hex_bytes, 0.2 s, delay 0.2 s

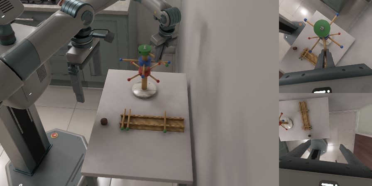R -168 601 669, 0 100 0, -30 0 -95, 128. L 90 792 1074, -15 97 19, 77 -1 64, 8. Base. Camera 1082, 0 69 72, 100 0 0

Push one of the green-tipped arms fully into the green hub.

80C80480680080080000083980681980182A7F8FFA7FD8027FC
